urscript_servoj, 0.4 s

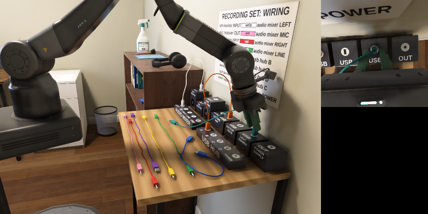R joints 35 63 57 10 39 -23, 631 -451 857, 36 -12 -93, -32 -95 0, 23. Torso joints 478. Base. Camera 20 -835 1153, 52 79 -34, 84 -55 0
servoj([0.6130, 1.1012, 0.9892, 0.1714, 0.6815, -0.4023])
rq_move(202)
set_torso([0.478])
set_base([0.000, 0.000, 0.0000])

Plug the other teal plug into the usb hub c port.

servoj([0.6502, 0.9024, 1.2176, 0.2155, 0.7044, -0.4096])
set_base([0.000, 0.000, -0.0002])
